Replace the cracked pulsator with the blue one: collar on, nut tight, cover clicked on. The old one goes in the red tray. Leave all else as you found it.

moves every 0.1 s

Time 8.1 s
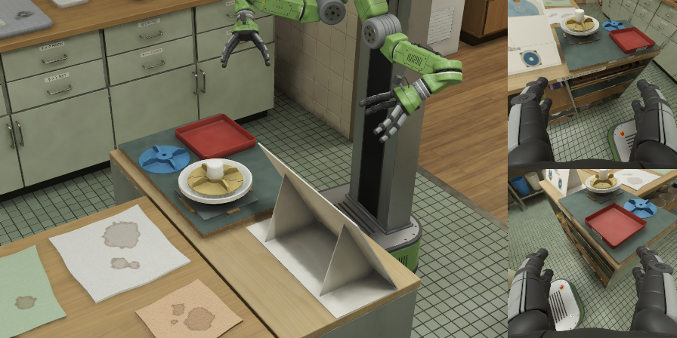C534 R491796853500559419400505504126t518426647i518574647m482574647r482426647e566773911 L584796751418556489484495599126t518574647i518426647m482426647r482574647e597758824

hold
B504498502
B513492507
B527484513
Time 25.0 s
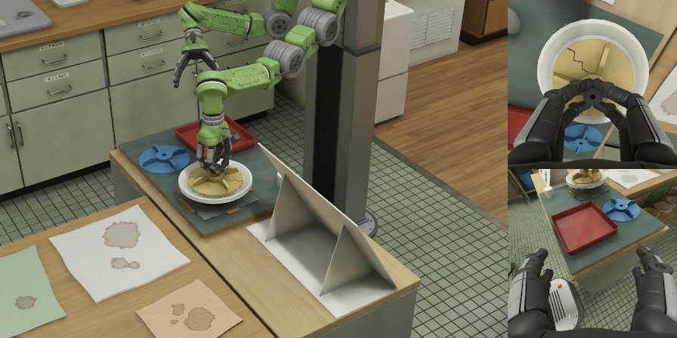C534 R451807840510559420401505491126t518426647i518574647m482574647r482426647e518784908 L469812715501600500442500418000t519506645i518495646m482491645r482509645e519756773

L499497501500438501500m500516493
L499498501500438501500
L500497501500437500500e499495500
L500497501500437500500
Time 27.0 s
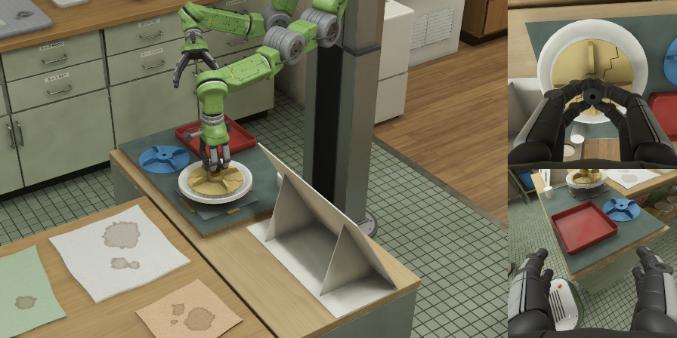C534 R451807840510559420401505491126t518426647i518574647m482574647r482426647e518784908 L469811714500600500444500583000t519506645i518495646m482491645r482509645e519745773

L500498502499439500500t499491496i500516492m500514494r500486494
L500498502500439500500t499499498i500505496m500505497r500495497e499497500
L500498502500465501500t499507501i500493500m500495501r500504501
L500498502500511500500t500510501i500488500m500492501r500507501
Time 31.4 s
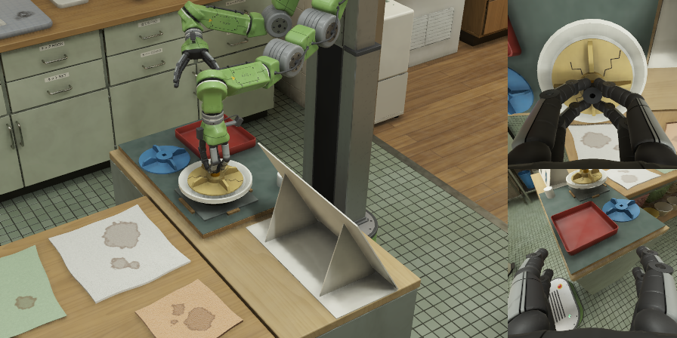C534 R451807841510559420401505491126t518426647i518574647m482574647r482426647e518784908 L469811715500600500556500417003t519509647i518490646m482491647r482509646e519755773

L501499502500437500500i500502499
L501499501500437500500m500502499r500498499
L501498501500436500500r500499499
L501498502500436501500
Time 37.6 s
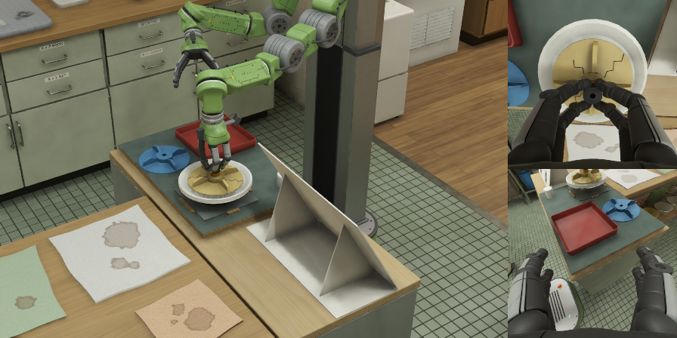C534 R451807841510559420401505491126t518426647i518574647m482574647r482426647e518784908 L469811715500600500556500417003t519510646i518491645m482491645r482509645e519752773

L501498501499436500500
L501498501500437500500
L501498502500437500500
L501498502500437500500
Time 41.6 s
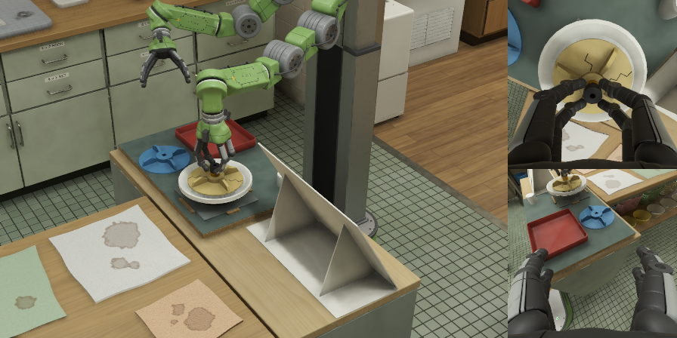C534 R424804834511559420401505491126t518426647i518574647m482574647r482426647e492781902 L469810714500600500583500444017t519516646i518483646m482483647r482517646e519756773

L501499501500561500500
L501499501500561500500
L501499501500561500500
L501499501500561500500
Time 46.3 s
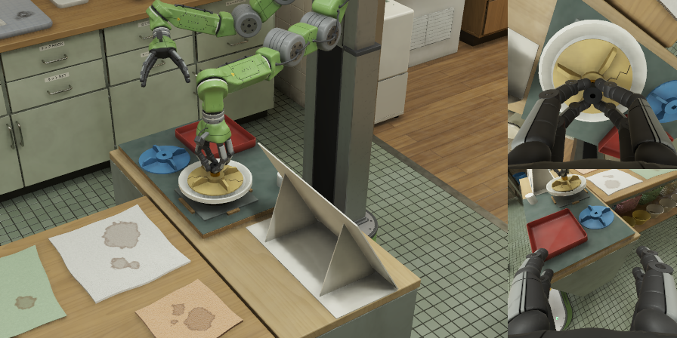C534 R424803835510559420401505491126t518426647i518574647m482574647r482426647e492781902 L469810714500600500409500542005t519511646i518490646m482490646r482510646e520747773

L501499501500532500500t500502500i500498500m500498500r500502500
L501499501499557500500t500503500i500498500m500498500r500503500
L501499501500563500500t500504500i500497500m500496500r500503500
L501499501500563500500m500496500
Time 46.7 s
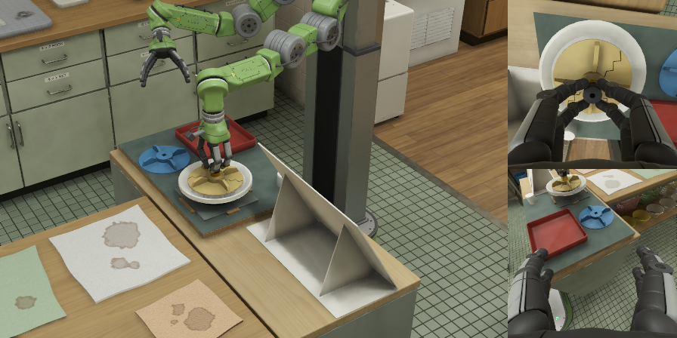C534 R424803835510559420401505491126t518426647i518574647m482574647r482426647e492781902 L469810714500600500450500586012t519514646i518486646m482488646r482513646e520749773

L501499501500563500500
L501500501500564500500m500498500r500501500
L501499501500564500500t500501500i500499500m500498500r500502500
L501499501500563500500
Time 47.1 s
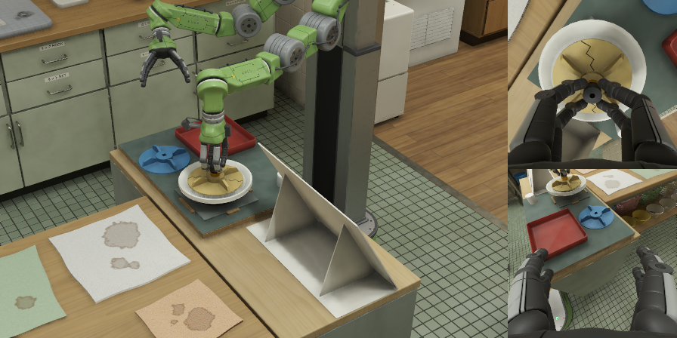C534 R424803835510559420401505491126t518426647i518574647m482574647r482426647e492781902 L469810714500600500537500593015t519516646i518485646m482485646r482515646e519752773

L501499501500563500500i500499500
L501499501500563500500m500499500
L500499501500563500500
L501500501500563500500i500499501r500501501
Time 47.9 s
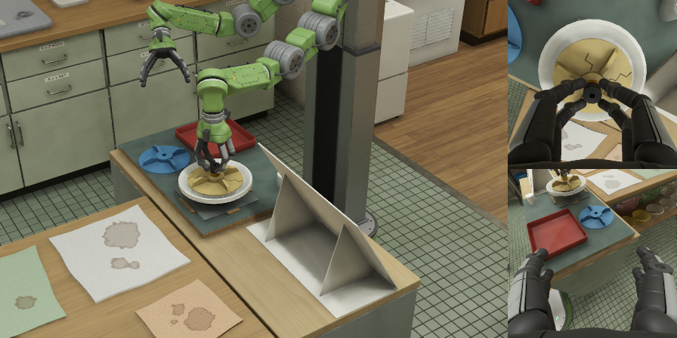C534 R424803835510559420401505491126t518426647i518574647m482574647r482426647e492781902 L469810714500600500584500445017t519516646i518483647m482483646r482517647e519757773

L501499501500563500500
L501499501500563500500
L501499501499563500500
L501499501499563500500
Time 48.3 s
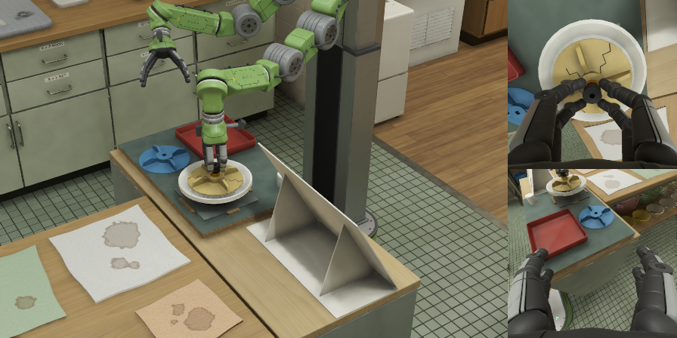C534 R424803835510559420401505491126t518426647i518574647m482574647r482426647e492781902 L469810714500600500510500400017t519516646i518483647m482483646r482517647e519759773

L501499501500563500500
L501498501500563499500
L501499501500563500500t500498501i500503500m500502501r500496500
L500499501500563500500t500496501i500506500m500504501r500494500
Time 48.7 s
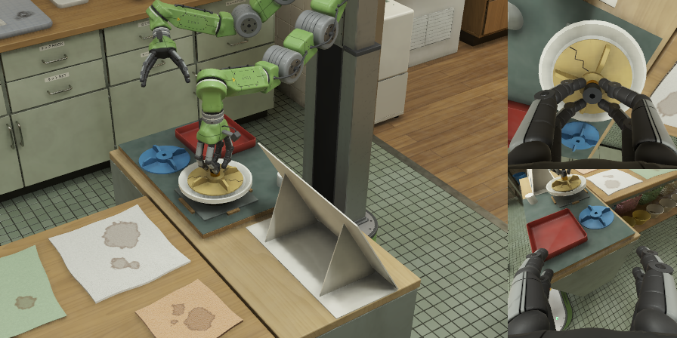C534 R424803835510559420401505491126t518426647i518574647m482574647r482426647e492781902 L469810714500600500429500430017t519516646i518483647m482483647r482516647e519760772

L501499501500559500500t500495500i500505500m500505500
L501499501499539500500t500496498i500506498m500506498r500494498
L501499501t500499500i500501500m500502500r500499500
Lm500501500
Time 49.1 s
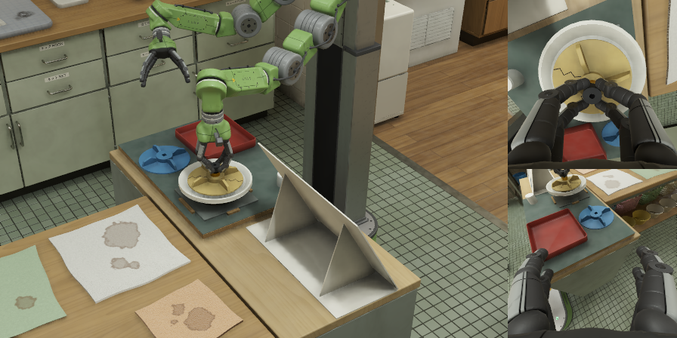C534 R424803835510559420401505491126t518426647i518574647m482574647r482426647e492781902 L469810714500600500402500479007t519511646i518488646m482488647r482512647e518761772

L501499501500500500500m500501500
L501499501
L501499501500496500500r500499499
L501499501500475500500
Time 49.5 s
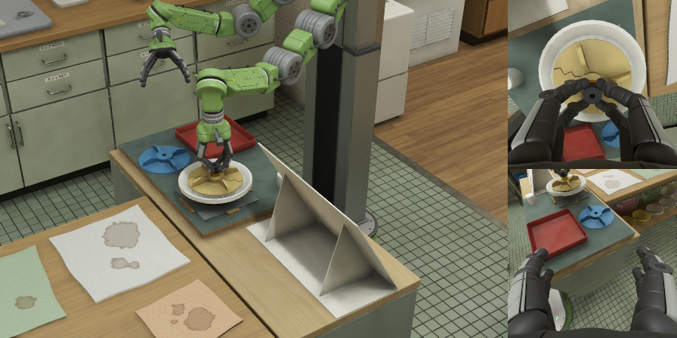C534 R424803835510559420401505491126t518426647i518574647m482574647r482426647e492781902 L469810714500600500403500474008t519512647i518488647m482488647r482512647e518761772

L501499501500452501500r500498499
L501499501500439501500m500502499
L501499501500437500500
L501499501500437500500
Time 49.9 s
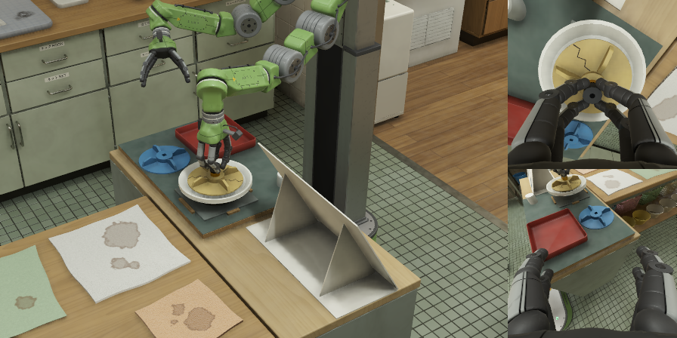C534 R424803835510559420401505491126t518426647i518574647m482574647r482426647e492781902 L469810714500600500454500411008t519512647i518488647m482488647r482511646e519760773

L501499501500437500500
L501499501500437500500i500501499
L501499501500437500500r500501500
L501499501500437500500
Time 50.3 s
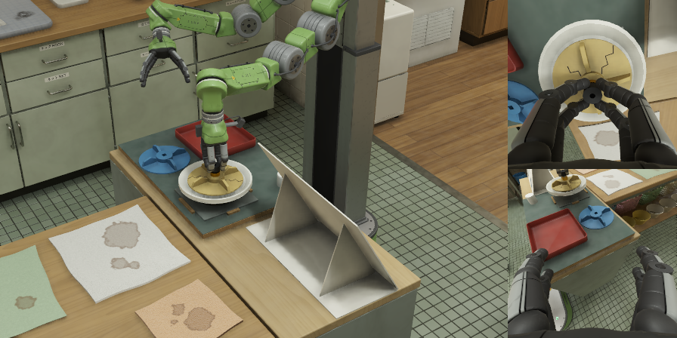C534 R424803835510559420401505491126t518426647i518574647m482574647r482426647e492781902 L469810715500600500530500404008t519512647i518488647m482488646r482511646e519757773

L501499501500436500500e499494500
L501499500500436501500t499499499
L501499500500437501500
L501499501500437500500r500500501
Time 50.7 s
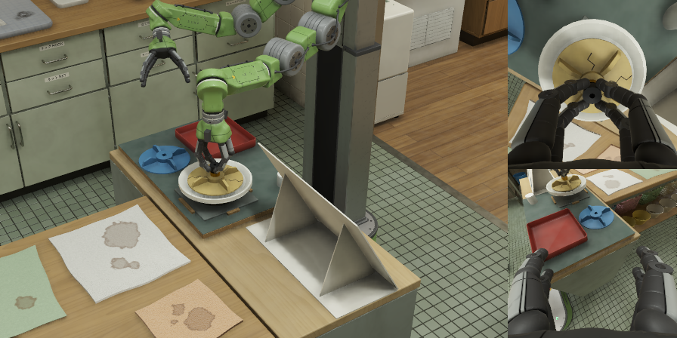C534 R424803835510559420401505491126t518426647i518574647m482574647r482426647e492781902 L469810714500600500597500474008t518512647i518488646m482488646r482512646e519754773

L501499501500437500500
L501499501500437500500e499493499
L501499501500437500500m500502500
L501499501500437501500t500498500
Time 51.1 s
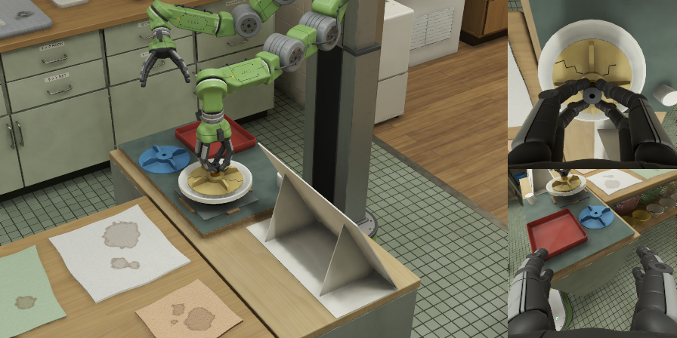C534 R424803835510559420401505491126t518426647i518574647m482574647r482426647e492781902 L469810714500600500581500559007t518512646i518489646m482489647r482512647e519751773

L501499501500437501500i500500501
L501499501500437500500
L501499501500437500500m500501500e498492499
L501499501500437500500r500500499e499498499
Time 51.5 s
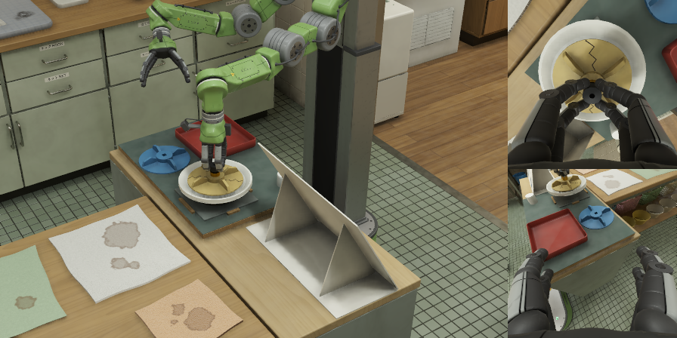C534 R424803835510559420401505491126t518426647i518574647m482574647r482426647e492781902 L469810715500600500506500600006t518511647i518488647m482489647r482512647e519747773

L501500501500437500500
Re499499500 L501499500500436500500e499501499
L501499501499436500500
Re499498500 L501500501499437500500t501500499e499503500
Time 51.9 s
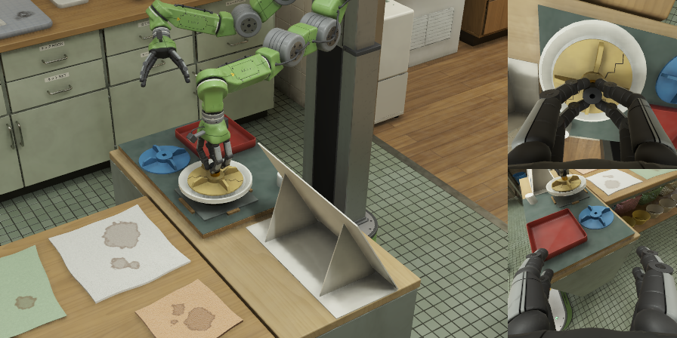C534 R424803835510559420401505491126t518426647i518574647m482574647r482426647e492781902 L469810714500600500425500567006t518511647i518489647m482489647r482512646e519747773

L501499501500442500500i500500499m500500499
L501497501500462501500
L501495501500484500500r500499500
L501493501
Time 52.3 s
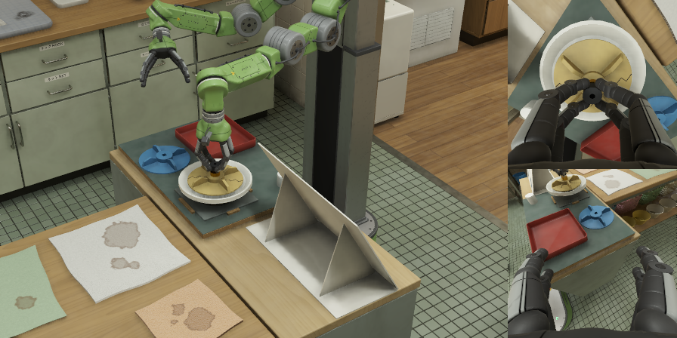C534 R424803835510559420401505491126t518426647i518574647m482574647r482426647e492780902 L469809714500600500404500527007t519511646i518488646m482489646r482512646e520746773

L500490501500500500500i500501500m500501500
Lt499497499i500506498m500506498r500494498
Li500508497m500507497r500493497
L501499501t499496499
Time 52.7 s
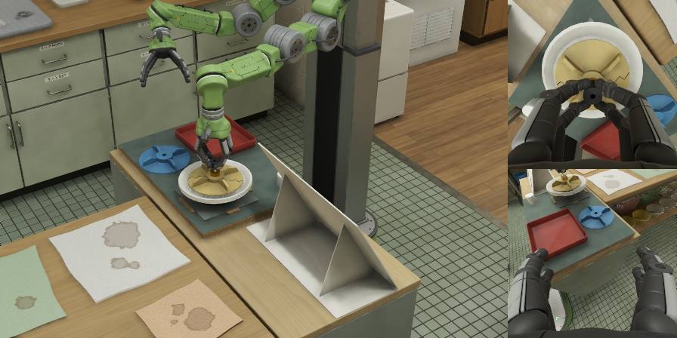C534 R424803835510559420401505491126t518426647i518574647m482574647r482426647e492780902 L469807714500600500404500527004t518511646i518491646m482491645r482510646e519744773

Li500505498m500505498
L502498501
L504492503500501500500
L508486506500502500500t500497499i500504499m500504499r500496499e505501505
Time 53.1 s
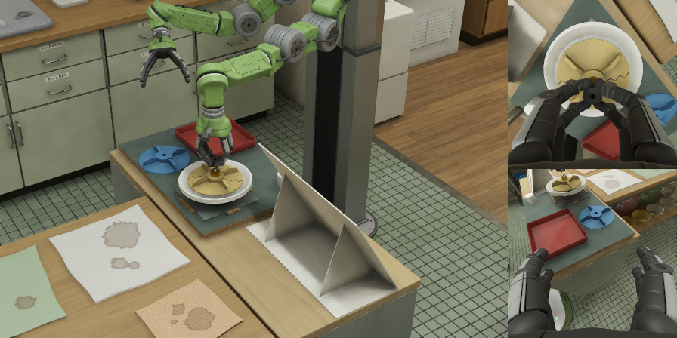C534 R424803835510559420401505491126t518426647i518574647m482574647r482426647e492780902 L470805715500600500404500528003t518510646i518491646m482491645r482510646e520744774

L518486515500505500500t500498499i500503499m500503499r500497499e514508514
Re498501499 L530492525500507500500e523514523
L541501533500510500500t500499499i500502499m500501499r500498499e532521532
L546511537501513499500t500499500i500501500m500501500r500499500e536525536
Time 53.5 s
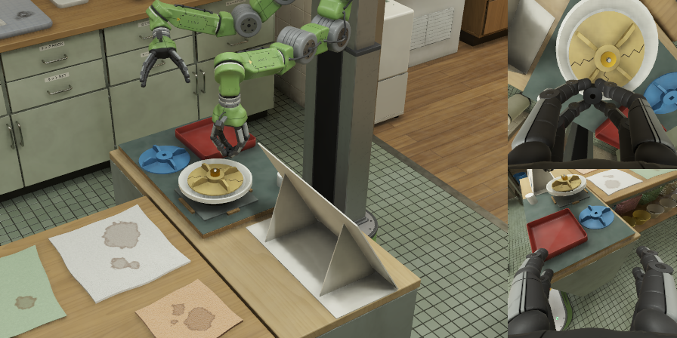C534 R424803835510559420401505491126t518426647i518574647m482574647r482426647e492781902 L482803725499600499408500539004t519510646i518490646m482490646r482510646e529750783

L547519537501514499500e536526537
L545526535501514499500t500496499i500505499m500505499r500495499e535525537
R500500500e499501500 L542535533501514499500t500497498i500504498m500504498r500496498e532527536
L537540530501514499500t500498499i500504499m500503499r500497499
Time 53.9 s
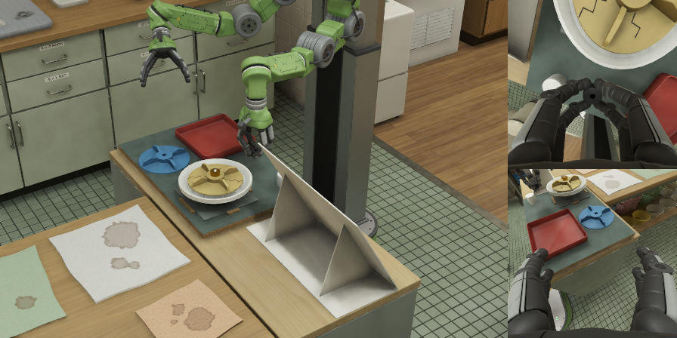C534 R424803835510559420401505491126t518426647i518574647m482574647r482426647e491781902 L498813737499600499416500554003t519510646i518490646m482491646r482510646e544761799

L528544522501512499500i500502499m500502499
L518543515501509499500t500499500m500501500r500499500
L509536507501505499500i500501499
L504525503500502500500t500499500i500501500m500501500r500499500
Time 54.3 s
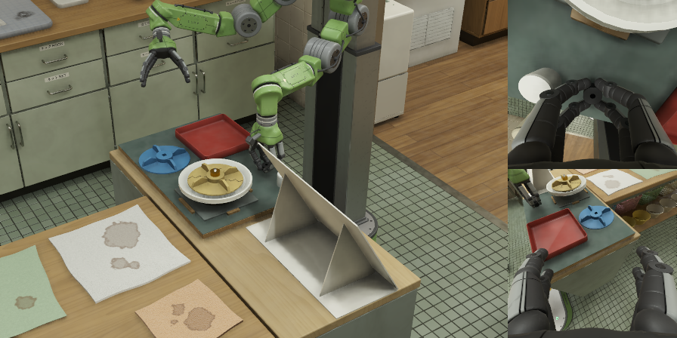C534 R424803835510559420401505491126t518426647i518574647m482574647r482426647e491781902 L506830744500600500424500565004t519510646i518490646m482490646r482511647e550769807

L501512500m500501500r500499500
L501504501t500501500i500499500m500500499r500500499
L501499501500500500500m500499500r500501500
Lt500502500i500498500m500498500r500502500
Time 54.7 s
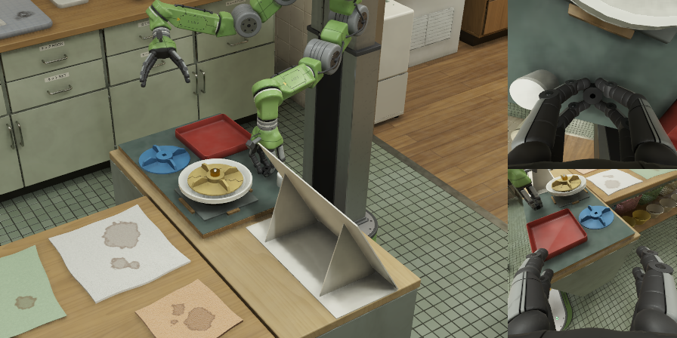C534 R424803835510559420401505491126t518426647i518574647m482574647r482426647e491781902 L506833744500600500424500565006t519511646i518489646m482490646r482511646e551771807

Lt500503500i500497500m500497500r500503500
Lt500507500i500493500m500493500r500507500
Lt500507500i500492500m500491500r500507500
Li500494500m500494500
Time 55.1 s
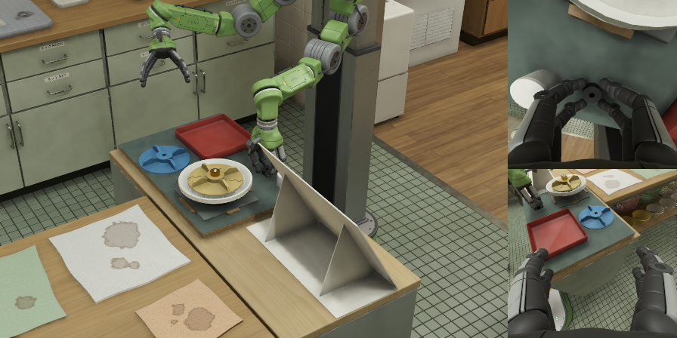C534 R424803835510559420401505491126t518426647i518574647m482574647r482426647e491781902 L506833744500600500424500565020t519518646i518482646m482482646r482518646e551771807

L501497501t499502500i500497500
L501486501499500501500t499506500i500494500m500493500r500507500
L500473500497499502500t500509500i500492500m500491500r500509500
L495459496492495506500t500507500
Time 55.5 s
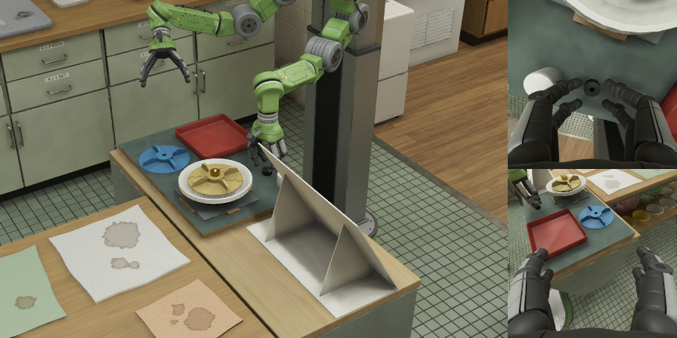C534 R424803835510559420401505491126t518426647i518574647m482574647r482426647e491781902 L506826743498600497423501564035t518526646i518475647m482475646r482525647e551769808

L489451492487491510500
L482452487483489513500i500498500
L476458482481489513500
L471466478480489513500
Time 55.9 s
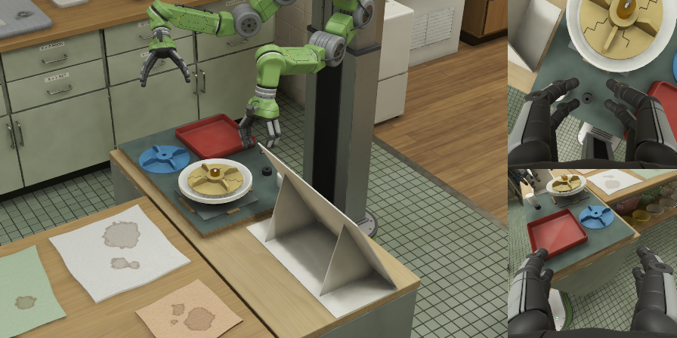C534 R424803835510559420401505491126t518426647i518574647m482574647r482426647e491781902 L497807736483594472414500552039t518528646i518472647m482472646r482528647e554767813

L469472476479488512500
L467477475478488511500
L466481474478488510500
L464486472478489509500
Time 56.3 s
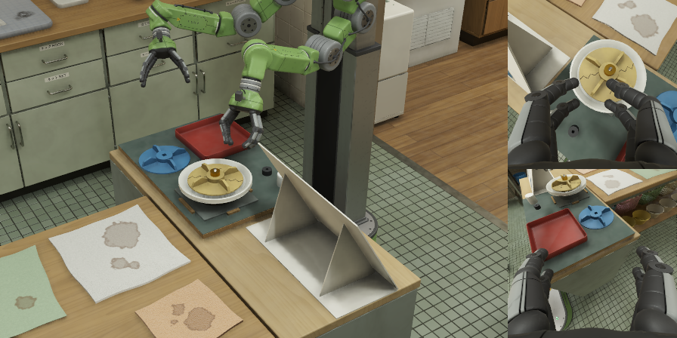C534 R424803835510559420401505491126t518426647i518574647m482574647r482426647e491781902 L485799726478581446408500538039t518528646i518472647m482472646r482528647e551770812

L462491471478489508500
L463500473479490507500
L468508477483492505500
L481516486489496503500
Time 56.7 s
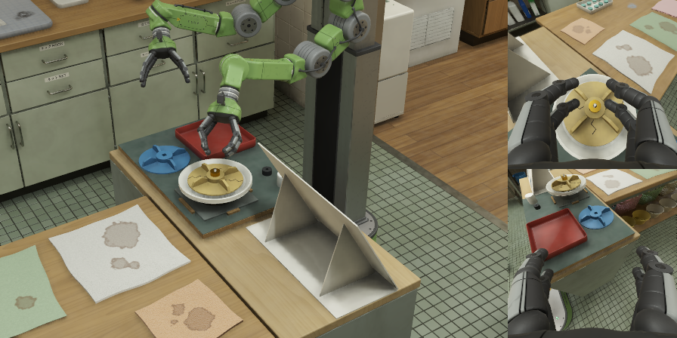C534 R424803835510559420401505491126t518426647i518574647m482574647r482426647e491781902 L469798714481560422403500524039t518528646i518472647m482472646r482528647e543774808

L492519495494498502500
L500514500497500501500
hold
hold
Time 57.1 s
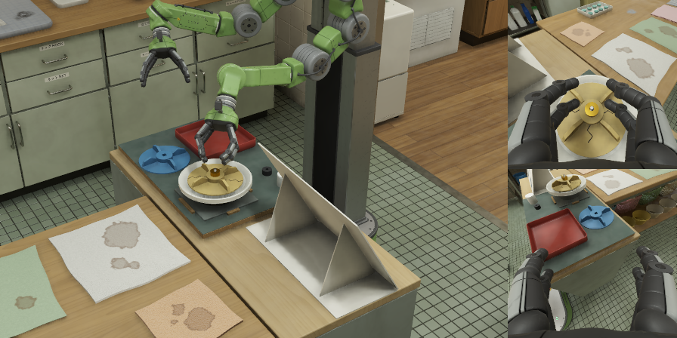C534 R424803835510559420401505491126t518426647i518574647m482574647r482426647e492781902 L469802713481557420403500523039t518528646i518472647m482472646r482528647e542776809

hold
hold
hold
L501501500
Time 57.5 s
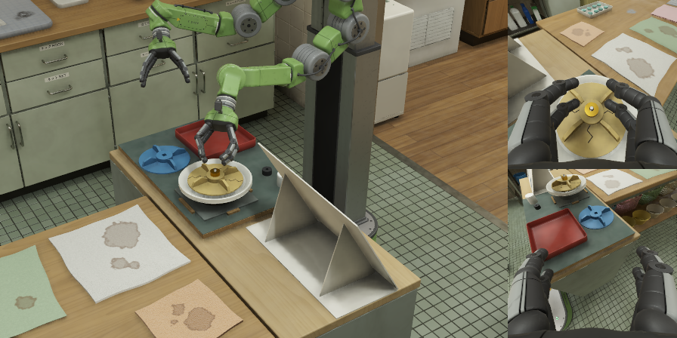C534 R424803835510559420401505491126t518426647i518574647m482574647r482426647e491781902 L468803713481557420403500523039t518528646i518472647m482472646r482528647e542776809

hold
hold
hold
Re500494500 L501509500500499500500i500501500r500499500e500495500
